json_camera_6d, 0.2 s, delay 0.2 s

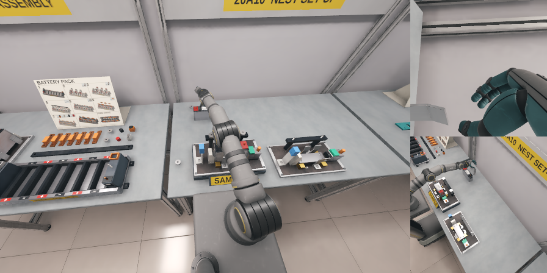R -20 -290 928, 28 -11 95, -69 -72 12, 30, tips 13 18 104, 18 61 105, 4 61 105. Base. Head -6 53. Camera 690, 0 -61 -80
{"arm": {"position": [-0.020, -0.290, 0.928], "rotation": [-0.671, 0.686, 0.279, -0.685, -0.719, 0.118], "gripper": 0.030, "thumb": [0.013, 0.018, 0.104], "index": [0.018, 0.061, 0.105], "middle": [0.004, 0.061, 0.105]}, "base": [0.000, 0.000, 0.000], "head": [-0.099, 0.920]}

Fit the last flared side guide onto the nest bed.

{"arm": {"position": [-0.017, -0.289, 0.929], "rotation": [-0.672, 0.686, 0.279, -0.685, -0.719, 0.118], "gripper": 0.031, "thumb": [0.013, 0.018, 0.104], "index": [0.018, 0.061, 0.105], "middle": [0.004, 0.061, 0.105]}, "base": [0.000, 0.000, 0.000], "head": [-0.098, 0.920]}
